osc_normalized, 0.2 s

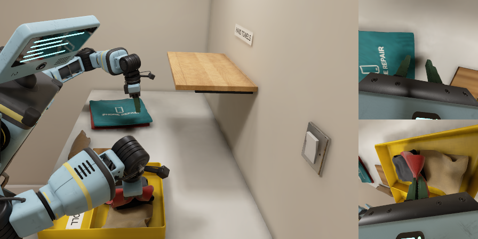R 504 -293 96, 0 52 -85, 13 -84 -52, 3. L 518 311 112, 17 1 -99, 0 -100 -1, 40. Base. Camera 529 -1074 661, 12 91 -40, 99 -11 5

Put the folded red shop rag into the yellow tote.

[0.001, -0.017, -0.038, 0.003, -0.006, 0.000, 1.00, 0.000, 0.000, 0.000, 0.000, 0.000, 0.000, 0.27, 0.000, 0.000, 0.000]
